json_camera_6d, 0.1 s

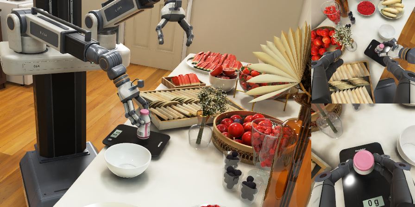R -43 57 1276, 50 87 2, -50 31 -81, 38, tips 0 -28 145, 12 26 146, -12 28 147. L 74 -235 1314, 7 97 -24, -97 1 -22, 89, tips 0 54 146, 12 -53 147, -12 -52 147. Camera 1437, 8 -91 -41
{"right": {"position": [-0.043, 0.057, 1.276], "rotation": [0.708, -0.390, -0.588, -0.501, 0.309, -0.808], "gripper": 0.038, "thumb": [0.000, -0.028, 0.145], "index": [0.012, 0.026, 0.146], "middle": [-0.012, 0.028, 0.147]}, "left": {"position": [0.074, -0.235, 1.314], "rotation": [0.213, -0.244, -0.946, -0.975, 0.014, -0.223], "gripper": 0.089, "thumb": [0.000, 0.054, 0.146], "index": [0.012, -0.053, 0.147], "middle": [-0.012, -0.052, 0.147]}}

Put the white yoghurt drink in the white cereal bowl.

{"right": {"position": [-0.043, 0.034, 1.251], "rotation": [0.704, -0.385, -0.597, -0.514, 0.305, -0.802], "gripper": 0.023, "thumb": [0.000, -0.020, 0.143], "index": [0.012, 0.020, 0.145], "middle": [-0.012, 0.020, 0.145]}, "left": {"position": [0.074, -0.235, 1.314], "rotation": [0.213, -0.244, -0.946, -0.975, 0.014, -0.223], "gripper": 0.090, "thumb": [0.000, 0.054, 0.146], "index": [0.012, -0.053, 0.147], "middle": [-0.012, -0.053, 0.147]}}
